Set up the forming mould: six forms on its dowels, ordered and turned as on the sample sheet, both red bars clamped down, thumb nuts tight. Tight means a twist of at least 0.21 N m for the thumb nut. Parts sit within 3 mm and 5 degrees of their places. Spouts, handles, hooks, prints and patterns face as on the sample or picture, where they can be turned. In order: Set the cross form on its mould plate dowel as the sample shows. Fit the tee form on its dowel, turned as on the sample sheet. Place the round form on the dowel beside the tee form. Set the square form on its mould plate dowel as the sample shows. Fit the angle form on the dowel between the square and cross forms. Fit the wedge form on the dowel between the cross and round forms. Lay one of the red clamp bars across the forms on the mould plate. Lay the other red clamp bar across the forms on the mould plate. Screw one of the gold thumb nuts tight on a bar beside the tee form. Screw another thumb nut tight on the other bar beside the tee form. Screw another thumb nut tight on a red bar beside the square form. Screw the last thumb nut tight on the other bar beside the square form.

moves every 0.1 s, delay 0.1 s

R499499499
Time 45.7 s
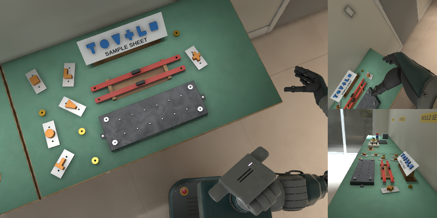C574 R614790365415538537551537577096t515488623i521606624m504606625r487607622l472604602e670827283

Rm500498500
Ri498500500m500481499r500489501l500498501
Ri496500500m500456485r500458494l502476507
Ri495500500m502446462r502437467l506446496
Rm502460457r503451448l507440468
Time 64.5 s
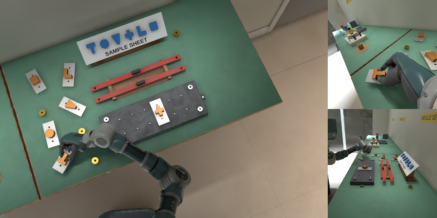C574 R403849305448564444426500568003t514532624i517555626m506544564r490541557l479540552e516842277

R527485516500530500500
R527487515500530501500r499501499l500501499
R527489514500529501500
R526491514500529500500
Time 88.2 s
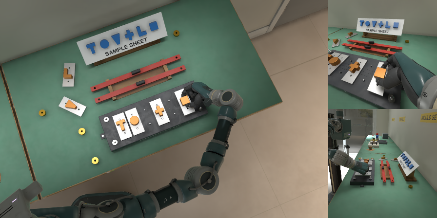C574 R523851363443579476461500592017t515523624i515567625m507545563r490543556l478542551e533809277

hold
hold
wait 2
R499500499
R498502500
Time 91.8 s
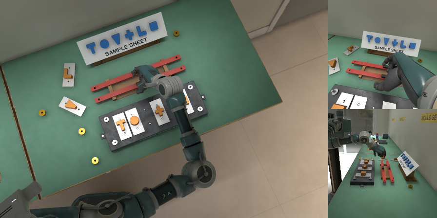C574 R469834377451586488476501597042t515508625i515585625m506544574r490540564l479538558e530808282

R432500515501506496500r500500502
R432501516501506495500l500501501
R432503516501506495500
R432505516501507495500
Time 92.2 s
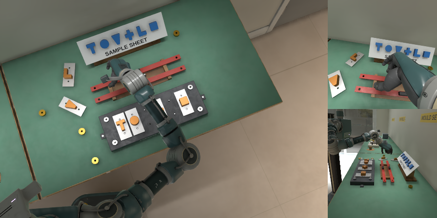C574 R438834384456590493485501599042t515508625i515585625m506543574r490540566l478539559e513814301

R433508515501507495500
R434511515501506495500
R435516515501505496500e446503529
R437520515501505496500
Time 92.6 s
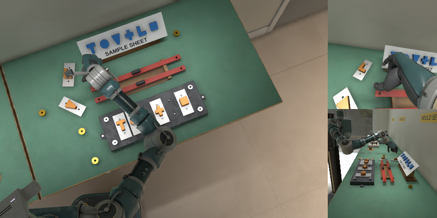C574 R411839391462592497493500600042t515508625i515585625m506543574r490540566l478539559e492816315

R447525512501505496500
R459529509500504497500
R477528505
R489524502
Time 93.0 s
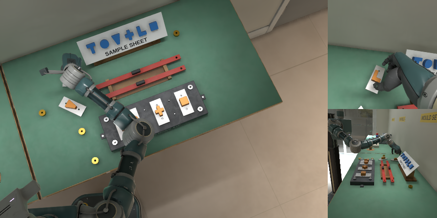C574 R394849395465594499498501600042t515508625i515585625m506543574r490540566l478539559e477818319

R497514500501501500500
R499505499
hold
hold
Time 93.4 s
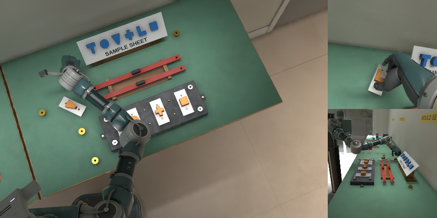C574 R393854395465594500499500600042t515508625i515585625m506543574r490540566l478539559e474821318

hold
hold
R500500499
R501500499
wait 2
R499500499
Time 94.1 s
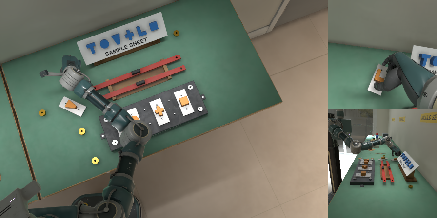C574 R393854395465594500499500600042t515508625i515585625m506543574r490540566l478539559e474821318

hold
R499502499t500503500i501495500
R499506500
R499511500t500503500i500495500
R499514500t500503500i500495500
R498513499t500503500i500495500
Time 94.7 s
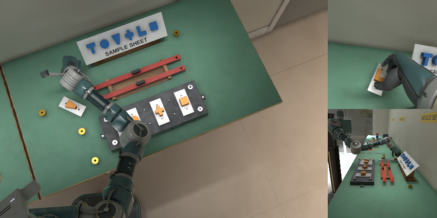C574 R393857396465594500499500600036t515511625i515580625m506543574r490540566l478539559e473823317

R499511499t500503500i500495500
R499507499t500504500i500495500
Rt500504500i500495500
Rt500505500i499500500
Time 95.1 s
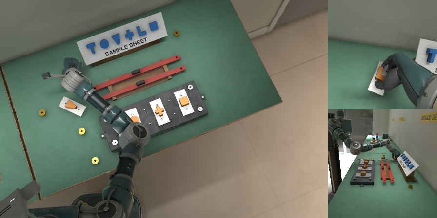C574 R393861396465594500499500600029t515515625i515574625m506543574r490540566l478539559e473824317

R499500498t500505500i500501500
Rt500503499i500496499
Rt500508498i501489498m500500498r500500498l501500499
Rt501513498i502483497m500500497r500500497l501500497
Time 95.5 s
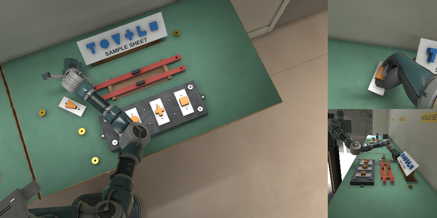C574 R393862396465594500499500600026t515518624i515574625m506543574r490540566l478539559e473824317

Rt501515498i502484497m500500497r500500497
Rt501516497i502484496m500500497r500500497l501500497
R499492499m500500497r500500497
R499480499m500500497r500500497l501501498e502489506
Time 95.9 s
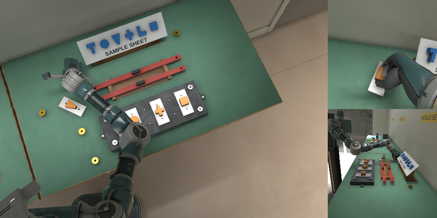C574 R393861396466594499499500600024t515518624i515571625m506543570r490540562l479539555e473824317

R499464499m500500497r500500497l500500498
R500452498
R499450498m500500497r500501497l500500498
R499456499
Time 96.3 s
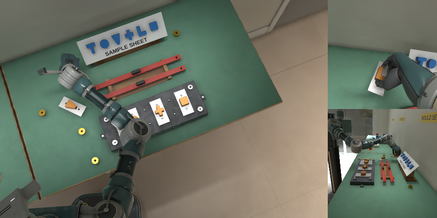C574 R393844396465594500499500600025t515518624i515571625m506543566r490540559l479540553e474817320

R499470499t502517497m500500497l500501499
R500485499
Rm500501498r500501499l500501499
hold
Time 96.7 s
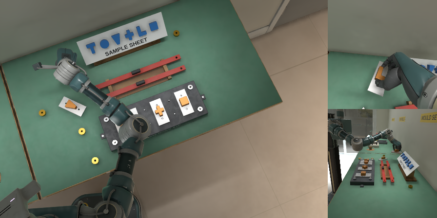C574 R393837396466594500499500600025t515518624i515571625m506544563r490541557l478540552e474813322

hold
Rm500501500r499501499l500501499 B496499500
B485494500
B470489500
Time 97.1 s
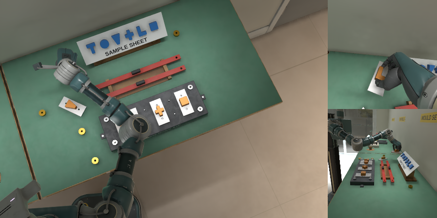C574 R393837395466594500499500600025t515518624i515571625m506545563r490542556l478542551e474813321

B456483500
R501496495 B447480499
B446479499
B452482500
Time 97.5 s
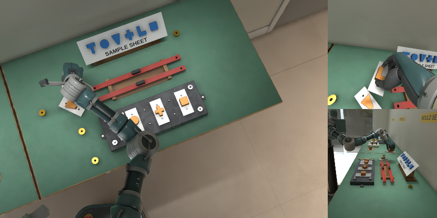C574 R404836374465594500499500600025t515518624i515571625m506545563r490542556l478542550e485814300

B463487500
B479492501
hold
hold
